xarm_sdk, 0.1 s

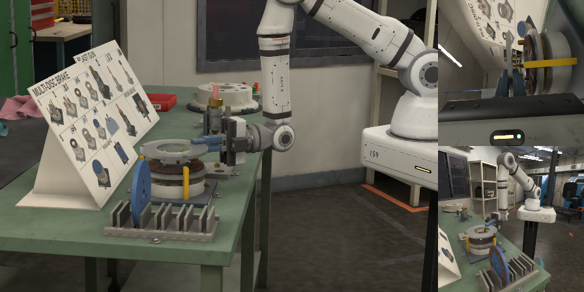R 587 -209 109, 99 -10 0, 0 0 -100, 7. Base. Camera 1468 1197 545, -54 -80 -25, -83 55 2
arm.set_servo_cartesian([587.4, -209.3, 108.8, -90.0, -0.3, -95.9])
arm.set_gripper_position(53)
base.move(0.0, 0.0, 0.0)

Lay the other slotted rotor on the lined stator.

arm.set_servo_cartesian([587.4, -210.0, 104.8, -89.6, 0.0, -96.0])
arm.set_gripper_position(0)
base.move(0.1, 0.0, 0.0)
